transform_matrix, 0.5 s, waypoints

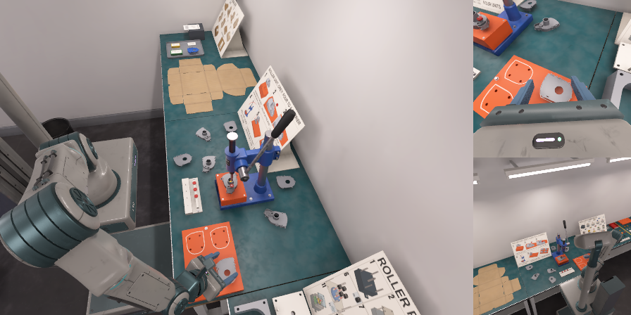R 433 -290 61, 66 38 -65, 51 -86 1, 76. Camera 398 -526 888, 16 62 -77, 98 -22 2
matrix: 0.552 0.509 0.660 0.433 0.337 -0.860 0.383 -0.290 0.763 0.011 -0.646 0.061; gripper: 0.076

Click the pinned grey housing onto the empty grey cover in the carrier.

matrix: 0.694 0.656 0.296 0.408 0.612 -0.755 0.236 -0.192 0.378 0.017 -0.926 0.146; gripper: 0.055
